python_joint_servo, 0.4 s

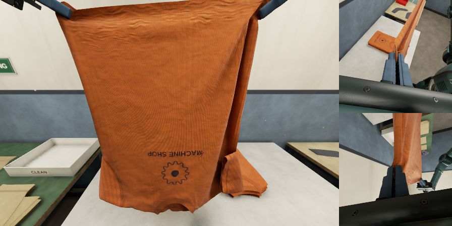R joints 140 37 -85 45 -40 103 -41, 451 -220 1590, 26 74 -62, -96 23 -13, 3. L joints 124 39 -53 48 -54 106 -28, 451 239 1588, 22 -85 -48, -97 -25 0, 3. Torso joints 504. Base. Head 0 22. Camera 122 0 1470, 93 0 -37, 0 -100 0
right.servo_j([2.441, 0.641, -1.485, 0.790, -0.707, 1.801, -0.719])
right.gripper.move(0.003)
left.servo_j([2.170, 0.677, -0.924, 0.838, -0.948, 1.852, -0.495])
left.gripper.move(0.003)
torso.move(0.504)
base.move(0.000, 0.000, 0.000)
head.move(-0.001, 0.384)

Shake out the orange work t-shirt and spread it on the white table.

right.servo_j([2.438, 0.684, -1.476, 0.867, -0.708, 1.772, -0.689])
right.gripper.move(0.000)
left.servo_j([2.145, 0.712, -0.912, 0.911, -0.938, 1.830, -0.465])
left.gripper.move(0.005)
head.move(-0.001, 0.386)
